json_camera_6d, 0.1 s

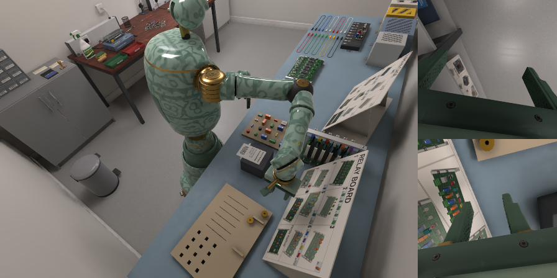R 262 200 774, 16 62 77, -76 -42 50, 43. L 243 -259 1457, 15 63 77, -42 -66 62, 110. Base. Camera 1697, -15 -62 -77
{"right": {"position": [0.262, 0.200, 0.774], "rotation": [-0.630, 0.661, -0.408, -0.761, -0.419, 0.496], "gripper": 0.043}, "left": {"position": [0.243, -0.259, 1.457], "rotation": [-0.895, 0.415, -0.164, -0.421, -0.661, 0.622], "gripper": 0.110}, "base": [0.000, 0.000, 0.000]}

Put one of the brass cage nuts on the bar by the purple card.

{"right": {"position": [0.230, 0.237, 0.774], "rotation": [-0.459, 0.729, -0.507, -0.875, -0.271, 0.401], "gripper": 0.043}, "left": {"position": [0.244, -0.259, 1.457], "rotation": [-0.895, 0.416, -0.164, -0.421, -0.661, 0.621], "gripper": 0.110}, "base": [0.000, 0.000, 0.000]}
